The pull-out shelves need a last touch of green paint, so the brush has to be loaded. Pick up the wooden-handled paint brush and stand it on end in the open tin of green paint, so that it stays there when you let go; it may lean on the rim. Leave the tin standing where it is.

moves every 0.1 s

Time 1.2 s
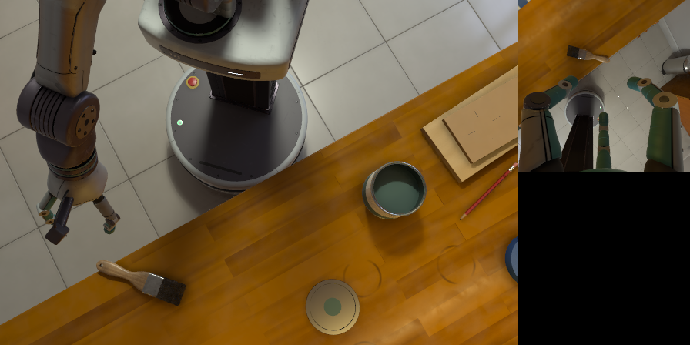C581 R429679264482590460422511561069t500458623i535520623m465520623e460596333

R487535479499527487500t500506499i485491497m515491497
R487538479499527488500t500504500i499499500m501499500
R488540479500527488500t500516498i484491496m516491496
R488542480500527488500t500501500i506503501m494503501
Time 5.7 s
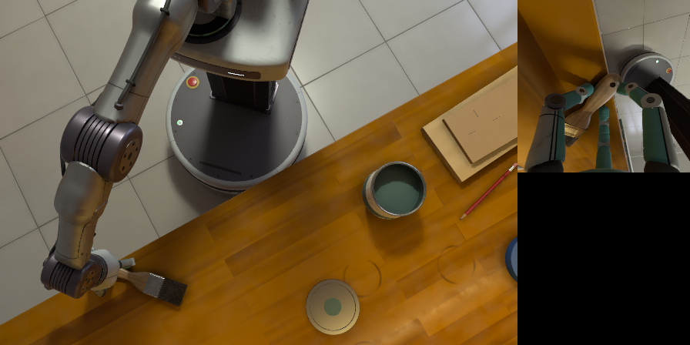C581 R418750241499600499524501597034t500478623i521512624m478513623e440664287

Rt500510496i488493495m511494496
hold
Rt500510497
Ri491494496m505497498
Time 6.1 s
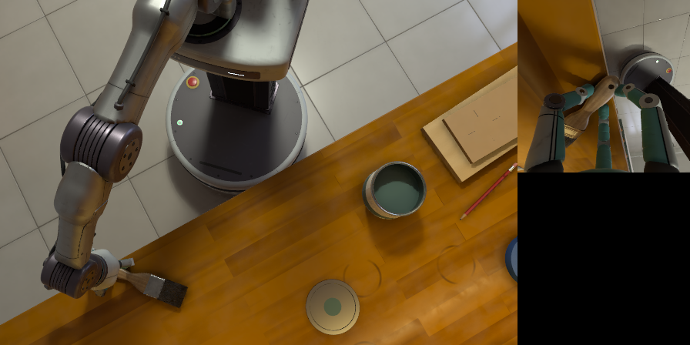C581 R418750242499600499524501597028t500479623i518510622m483510621e440664287

R500500502i491494496
R501492502501499500500i491494496m505496498
R504482502500497500500
R511472501497493501500i492494496m505496498
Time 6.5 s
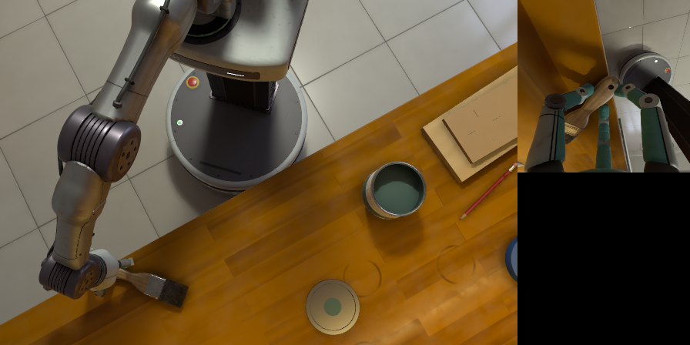C581 R419747242500600499522501597027t500478623i517510622m483510621e440660287

R519465501495489502500i492493496m504496498
R527461502493484503500i493493497m504496498
R534462501492479504500i493493497m504496498
R539465501491476505500i493493497m504495498
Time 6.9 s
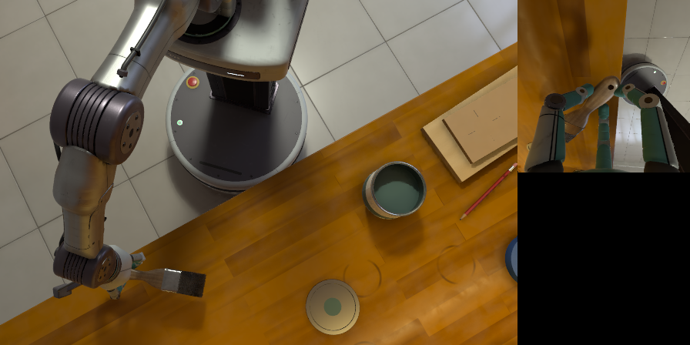C581 R430731241496599488499511599027t500478623i517510622m483510621e448638290

R542468502490475505500t500511496i493493497m503495498
R544470503489475505500i493492497m503495498
R545472503489475506500i494492497m503495498
R546475504489474506500i494492496m503495498
